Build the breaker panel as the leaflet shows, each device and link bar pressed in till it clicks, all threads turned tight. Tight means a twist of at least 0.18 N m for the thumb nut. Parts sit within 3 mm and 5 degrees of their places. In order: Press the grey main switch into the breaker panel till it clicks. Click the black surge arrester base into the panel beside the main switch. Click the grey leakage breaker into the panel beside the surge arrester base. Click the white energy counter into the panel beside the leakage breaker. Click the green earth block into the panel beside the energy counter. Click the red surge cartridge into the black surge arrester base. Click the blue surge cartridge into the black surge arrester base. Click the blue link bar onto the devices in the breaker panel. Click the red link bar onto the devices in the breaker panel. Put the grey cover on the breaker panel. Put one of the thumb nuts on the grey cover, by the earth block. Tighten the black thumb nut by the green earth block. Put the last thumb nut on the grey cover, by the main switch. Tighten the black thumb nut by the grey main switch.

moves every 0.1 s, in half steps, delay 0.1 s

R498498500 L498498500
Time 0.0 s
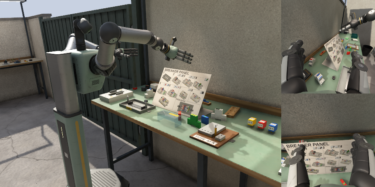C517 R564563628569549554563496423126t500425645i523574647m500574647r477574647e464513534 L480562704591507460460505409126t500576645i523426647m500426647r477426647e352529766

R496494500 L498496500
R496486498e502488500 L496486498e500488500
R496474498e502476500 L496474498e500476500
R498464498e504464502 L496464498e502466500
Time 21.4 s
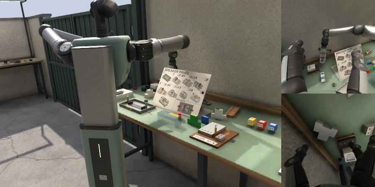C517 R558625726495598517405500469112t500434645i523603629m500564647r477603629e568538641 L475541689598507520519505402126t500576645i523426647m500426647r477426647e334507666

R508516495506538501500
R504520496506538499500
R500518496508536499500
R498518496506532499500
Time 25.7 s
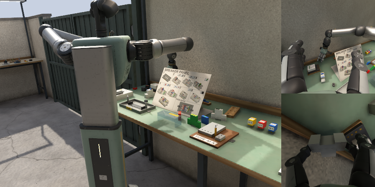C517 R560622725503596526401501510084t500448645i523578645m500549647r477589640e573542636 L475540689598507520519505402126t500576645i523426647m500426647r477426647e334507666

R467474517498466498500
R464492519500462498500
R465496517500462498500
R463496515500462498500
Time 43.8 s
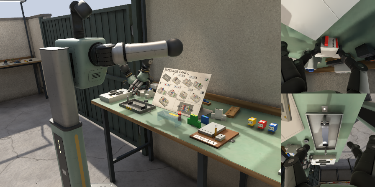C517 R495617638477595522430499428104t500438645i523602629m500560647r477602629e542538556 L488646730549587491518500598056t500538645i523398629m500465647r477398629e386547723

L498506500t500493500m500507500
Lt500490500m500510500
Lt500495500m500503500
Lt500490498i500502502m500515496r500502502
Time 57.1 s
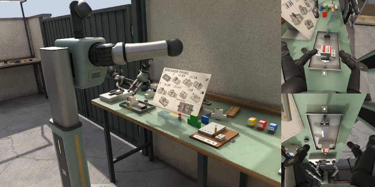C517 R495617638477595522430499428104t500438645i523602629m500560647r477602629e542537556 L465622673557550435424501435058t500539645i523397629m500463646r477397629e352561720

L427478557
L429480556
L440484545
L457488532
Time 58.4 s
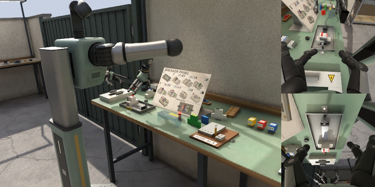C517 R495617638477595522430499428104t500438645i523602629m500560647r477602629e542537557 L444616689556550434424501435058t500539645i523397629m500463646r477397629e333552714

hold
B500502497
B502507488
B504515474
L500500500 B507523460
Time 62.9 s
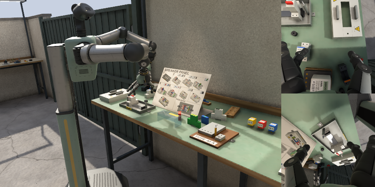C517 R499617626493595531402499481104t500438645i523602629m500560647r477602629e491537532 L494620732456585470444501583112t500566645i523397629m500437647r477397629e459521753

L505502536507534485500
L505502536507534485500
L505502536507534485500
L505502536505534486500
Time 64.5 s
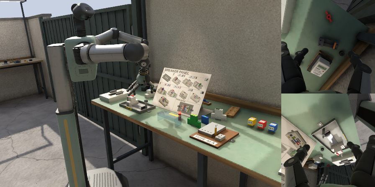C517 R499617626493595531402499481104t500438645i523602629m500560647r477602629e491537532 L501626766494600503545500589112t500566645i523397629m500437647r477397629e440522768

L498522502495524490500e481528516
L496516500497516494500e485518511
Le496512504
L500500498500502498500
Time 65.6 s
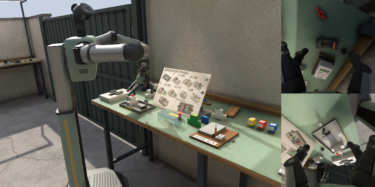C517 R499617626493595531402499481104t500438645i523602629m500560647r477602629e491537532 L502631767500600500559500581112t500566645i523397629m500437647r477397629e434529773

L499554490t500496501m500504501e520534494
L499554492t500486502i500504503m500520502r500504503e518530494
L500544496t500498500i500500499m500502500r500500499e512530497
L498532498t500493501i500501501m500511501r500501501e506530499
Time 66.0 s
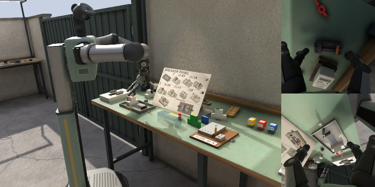C517 R499617626493595531402499481104t500438645i523602629m500560647r477602629e491537532 L502642765500600499558501581103t500562646i523398630m500442648r477398630e437535772

L498516498t500503498i500497498m500492498r500497498
Lt500503499m500494499
hold
Lt500498499m500501499
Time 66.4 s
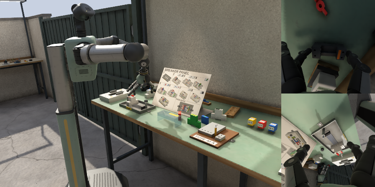C517 R499617626493595531402499481104t500438645i523602629m500560647r477602629e491537532 L502646765500600499558501581098t500560646i523397629m500444647r477397629e437538772

Lt500494500m500507500
Lt500490500m500510500
L498498498t500489500m500511500
Lm500505500
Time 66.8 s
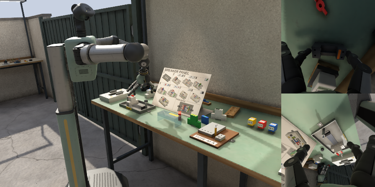C517 R499617626493595531402499481104t500438645i523602629m500560647r477602629e491537532 L502646765500600499558500581094t500557645i523397629m500446647r477397629e437538772

Lt500498500i500501501m500510500r500501501
Lt500484500i500503503m500533496r500503503
Lt500469497i500506505m500554486r500506505
Lt500462495i500508506m500557482r500508506
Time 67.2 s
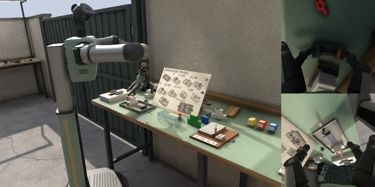C517 R499617626493595531402499481104t500438645i523602629m500560647r477602629e491537532 L502646765500600500558500581085t500554645i523398630m500451647r477398630e437538772

Lt500458493i500507505m500558479r500507505
Lt500457492i500506505r500506505
Lt500459493i500507504m500555481r500507504
Lt500462494i500507504m500553483r500507504
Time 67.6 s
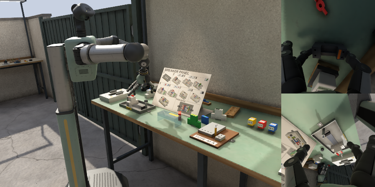C517 R499617626493595531402499481104t500438645i523602629m500560647r477602629e491537532 L502646765500600500558500581083t500554645i523406636m500453647r477406636e437538772

Lt500466496i500507504m500550486r500507504
Lt500468496i500507504m500547487r500507504
L498494498t500470497i500507504m500544489r500507504
L498470498i500507504r500507504
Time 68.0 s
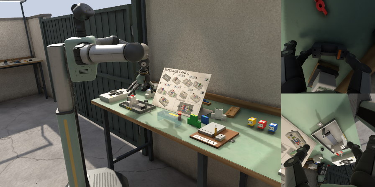C517 R499617626493595531402499481104t500438645i523602629m500560647r477602629e491537532 L502646765500600500558500581083t500553645i523414641m500453647r477414641e437538772

L498442496t500471497i500506503m500543490r500506503
L498422496500504500500
L495416494500512500500
L497426486500524500500
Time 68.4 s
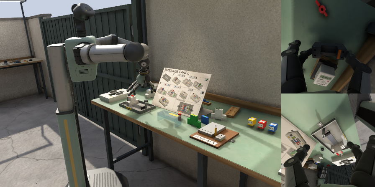C517 R499617626493595531402499481104t500438645i523602629m500560647r477602629e491537532 L502636765500600500559500581083t500553645i523421645m500452647r477421645e434535773

L496446476500532502500t500462494m500553483
L493462466502536502500t500458493m500557480
L493470461502538500500m500558479
L490480455500538500500t500458492
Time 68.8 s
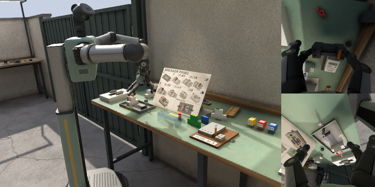C517 R499617626493595531402499481104t500438645i523602629m500560647r477602629e491537532 L501624760500600500575500566083t500553645i523422645m500453647r477422645e432530773

L490488451500538500500m500559478e511486493
L491494447500538500500
L491496447500538500500
L489500449498536500500
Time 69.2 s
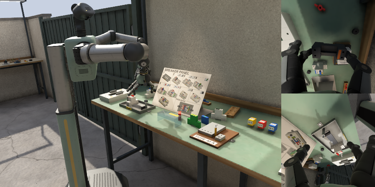C517 R499617626493595531402499481104t500438645i523602629m500560647r477602629e491537532 L500621752500600500590500545083t500553645i523422645m500453647r477422645e433527773

L491498449498538500500
L489498449500538500500
L489496449500538500500
L491498449500538500500
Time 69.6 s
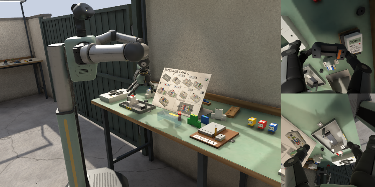C517 R499617626493595531402499481104t500438645i523602629m500560647r477602629e491537532 L498621739500600500599500514083t500553645i523422645m500453647r477422645e436526771

L491498449500536500500
L489498449500538500500e525486482
L489498449500538500500
L489496449500538500500
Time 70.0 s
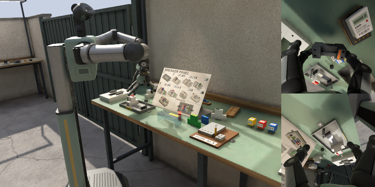C517 R499617626493595531402499481104t500438645i523602629m500560647r477602629e491537532 L496621728500600500599500486083t500553645i523422645m500453647r477422645e440524769

L489498449498536500500
L491498449498538500500
L491498449500538500500
L490498451500536500500
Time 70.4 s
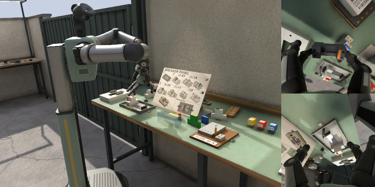C517 R499617626493595531402499481104t500438645i523602629m500560647r477602629e491537532 L494621717500600499591500458083t500553645i523422645m500453647r477422645e445523765

L489498449500538500500
L489498449500538500500
L492498451500536500500
L491498449500538500500e531488469
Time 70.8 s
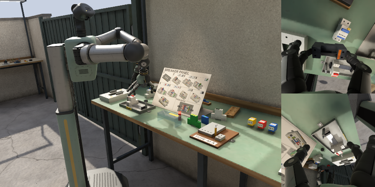C517 R499617626493595531402499481104t500438645i523602629m500560647r477602629e491537532 L493621706500600500575500434083t500553645i523422645m500453647r477422645e451522760

L489498449500538500500
L490496451500538500500
L490498451500536500500
L490498451500536500500
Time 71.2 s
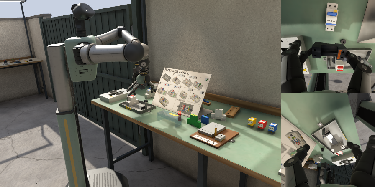C517 R499617626493595531402499481104t500438645i523602629m500560647r477602629e491537532 L491621695500600500553500415083t500553645i523422645m500453647r477422645e458519753

L489498449498538500500
L489498449498538500500
L490498451500536500500
L490498451500538500500
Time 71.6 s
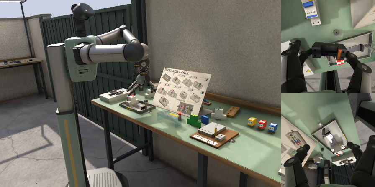C517 R499617626493595531402499481104t500438645i523602629m500560647r477602629e491537532 L489621684499600500527500404083t500553645i523422645m500453647r477422645e464519746

L489498449500538498500e526490456
L489498449500538498500
L490498451500538500500
L490498451500536500500
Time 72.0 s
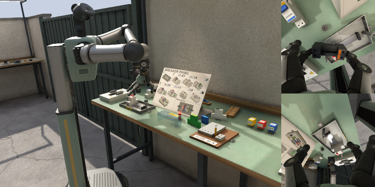C517 R499617626493595531402499481104t500438645i523602629m500560647r477602629e491537532 L488621673500600500498500400083t500553645i523422645m500453647r477422645e469516737

L490498451500536500500
L490502451500538500500
L490506453498538500500
L490514455498538500500
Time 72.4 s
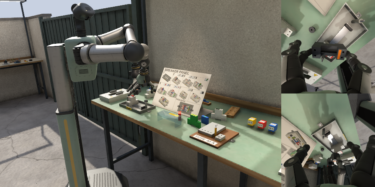C517 R499617626493595531402499481104t500438645i523602629m500560647r477602629e491537532 L486621663500600500471500404083t500553645i523422645m500453647r477422645e474516727

L491524463500536500500
L494536474500536500500
L497544486500538500500
L498546496500538500500
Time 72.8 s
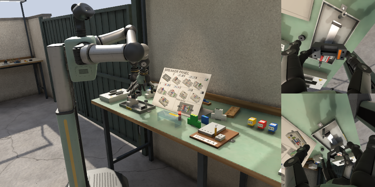C517 R499617625493595531402499481104t500438645i523602629m500560647r477602629e491537532 L485627654499600500445500416083t500553645i523422645m500453647r477422645e478519718

L496542500500534498500e509520483
L496532502500524498500e505512490
L496520502500516500500
L498508500498508500500
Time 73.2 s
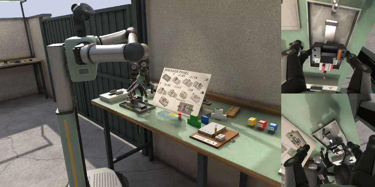C517 R499617626493595531402499481104t500438645i523602629m500560647r477602629e491537532 L485635653500600500427500431083t500553645i523422645m500453647r477422645e480523715

hold
hold
hold
hold
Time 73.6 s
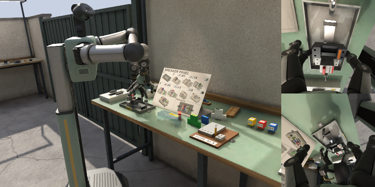C517 R499617626493595531402499481104t500438645i523602629m500560647r477602629e491537532 L485637653500600500424499435083t500553645i523422645m500453647r477422645e480524715

hold
hold
L496498504
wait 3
L491508511
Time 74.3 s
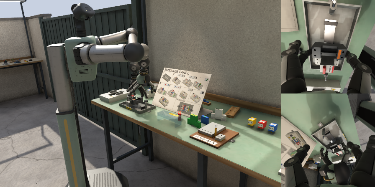C517 R499617626493595531402499481104t500438645i523602629m500560647r477602629e491537532 L484637654500600500424499435083t500553645i523422645m500453647r477422645e480524715

L484518520
L482522524
L486520519
L489520511
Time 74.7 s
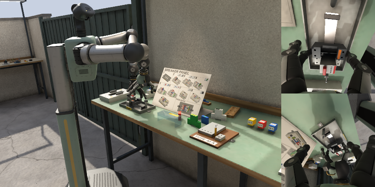C517 R499617626493595531402499481104t500438645i523602629m500560647r477602629e491537532 L482641657500600500424500435083t500553645i523422645m500453647r477422645e480526718

L492516505
L498512502
L498512502502500500500
L498514502
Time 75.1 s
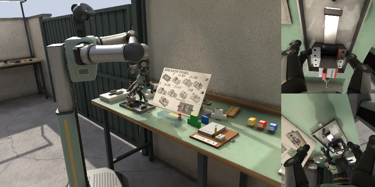C517 R499617625493595531402499481104t500438645i523602629m500560647r477602629e491537532 L481645658500600500424499435083t500553645i523422645m500453646r477422645e480529718

L496516502500500500500
L496522502
L498526502
L496524504
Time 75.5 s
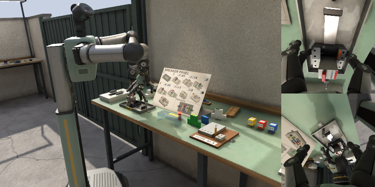C517 R498617626493595531402499481104t500438645i523602629m500560647r477602629e491537532 L481645658500600500424500435083t500553645i523422645m500453646r477422645e481530718

hold
hold
L496512502
L498504502
L498498500
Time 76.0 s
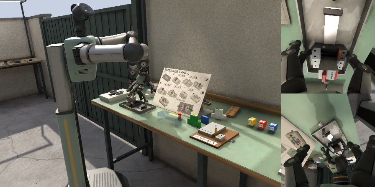C517 R499617626493595531402499481104t500438645i523602629m500560647r477602629e491538532 L481645658500600500424500435083t500554645i523422645m500453646r477422645e481530718

L498492500
hold
hold
hold
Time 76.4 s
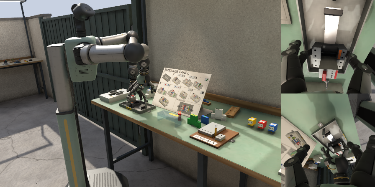C517 R499617626493595531402499481104t500438645i523602629m500560647r477602629e491538532 L481645658500600500424500435083t500554645i523422645m500454646r477422645e481529718

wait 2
L498496500500502500500t500478499m500532495
Lt500499500m500500501
Lt500501500
Lm500499500
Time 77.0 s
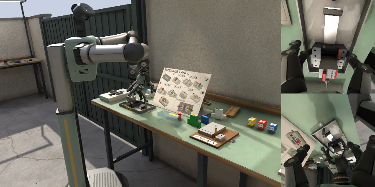C517 R499617626493595531402499481104t500438645i523602629m500560647r477602629e491537532 L481645658500600500424500436084t500555645i523422645m500453646r477422645e481529717

Lt500501500
Lm500500499
Lt500505500i500498499m500496499r500498499
L498498502500498500500t500510501i500487493m500488500r500487493
Li500486492m500488500r500486492
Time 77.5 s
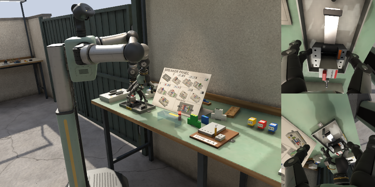C517 R499617626493595531402499481104t500438645i523602629m500560647r477602629e491537532 L481645658500600500423500436090t500558644i523422645m500450646r477422645e481529717

Lt500505500i500486492m500492500r500486492
L496494500t500500499i500487491m500498500r500487491
L496472500t500498500i500489492r500489492
L498446502t500497500i500492493r500492493
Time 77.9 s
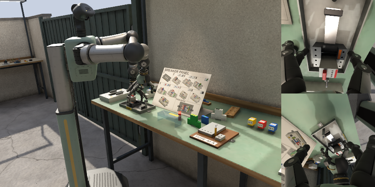C517 R499617626493595531402499481104t500438645i523602629m500560647r477602629e491537532 L481644658500600500424500435108t500565645i523407637m500439646r477407637e481529718

L499420508t500497500
L494410521
L492418549e461438558
L491440575i500498498r500498498e452452574
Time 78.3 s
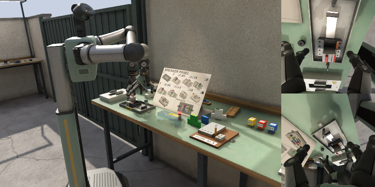C517 R499617625493595531402499481104t500438645i523602629m500560647r477602629e491537532 L481629660500600500424500435105t500562645i523401632m500440646r477401632e477518722

L490460593e444468591
L491474601
L490480597i500498498r500498498
L490482589r500495495
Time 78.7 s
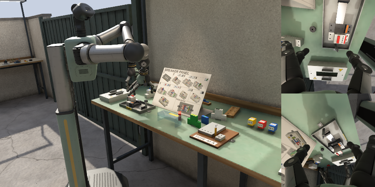C517 R499617626493595531402499481104t500438645i523602629m500560647r477602629e491537532 L480620676500600500424500435104t500562645i523402634m500440646r477402633e464510741

L490484569
L494490543r500494495
L498496520
L498498504r500497498
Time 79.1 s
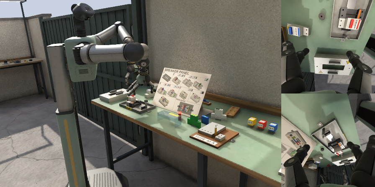C517 R499617626493595531402499481104t500438645i523602629m500560647r477602629e491537532 L478616693500600500424500435104t500561645i523404635m500440646r477402633e453510754

Lr500498498
Li500496497
hold
Lr500499499
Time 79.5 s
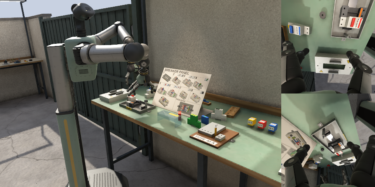C517 R499617626493595531402499481104t500438645i523602629m500560647r477602629e491537532 L478616694500600500424500435104t500561645i523404635m500440646r477398630e452510754

Li500496496 B500499503
Li500496496 B502497512
B504495526
B507492539
